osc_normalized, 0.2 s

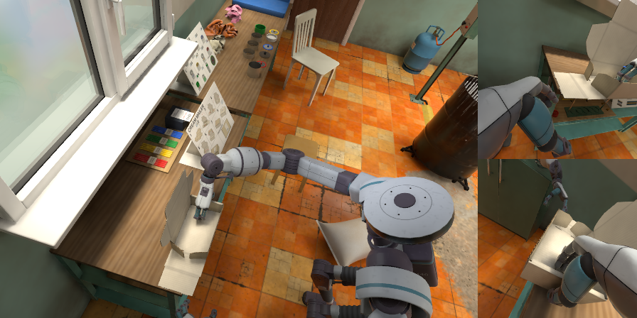R 824 -75 24, 0 -5 -100, 5 100 -5, 52, tips 21 21 153, 30 93 154, 6 95 154. L 694 333 -16, -2 -72 -70, -100 -3 5, 93, tips 21 -1 153, 30 -114 155, 5 -114 154. Base. Camera 629 639 1328, 8 -64 -77, -95 -27 13

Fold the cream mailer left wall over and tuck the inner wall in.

[0.000, 0.000, 0.000, 0.000, 0.000, 0.000, 0.14, 0.003, 0.005, 0.007, 0.000, 0.000, 0.000, 0.000, 0.000, 0.000, 0.005, -0.164, -0.016, -0.003, 0.001, -0.004, -0.56, 0.000, 0.000, 0.000, 0.000, 0.000, 0.000, 0.000, 0.000, 0.000, 0.000, 0.000, 0.000]
